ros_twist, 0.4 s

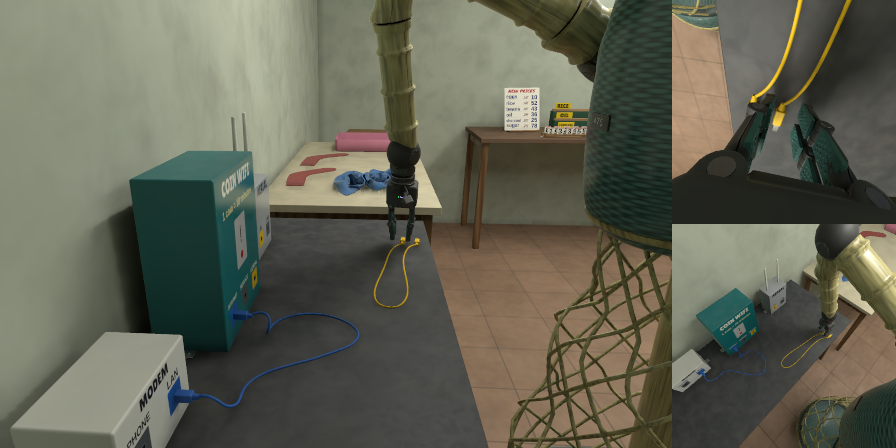R 496 -392 45, -3 -16 -99, 98 -22 1, 31. Base. Camera 662 871 502, 1 -95 -33, -100 -1 0

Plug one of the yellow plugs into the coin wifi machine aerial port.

twist: {linear: {x: 0.002, y: -0.005, z: -0.051}, angular: {x: 0.00, y: 0.00, z: -0.01}}
gripper: {position: 0.031}
cmd_vel: {linear: {x: 0.000, y: 0.000}, angular: {z: 0.000}}
